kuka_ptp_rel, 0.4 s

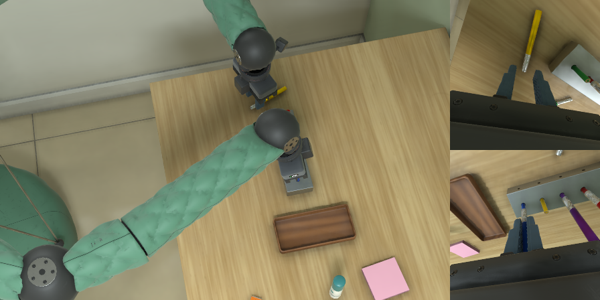R joints 85 -13 -87 57 -104 77 -150, 849 407 87, 20 16 -97, -64 77 0, 9. L joints 77 78 -83 110 85 -85 -85, 667 534 44, 0 0 -100, 89 -45 0, 30. Torso joints 565. Camera 1092 -206 1576, -25 35 -90, 86 51 -4

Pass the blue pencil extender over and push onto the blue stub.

R: PTP_REL {A1 -0.53, A2 -0.12, A3 -0.40, A4 -0.35, A5 -0.22, A6 -0.53, A7 -0.13}
R: GRIP(0.0)
L: PTP_REL {A1 -0.02, A2 -0.05, A3 -0.01, A4 -0.12, A5 0.02, A6 0.01, A7 -0.07}
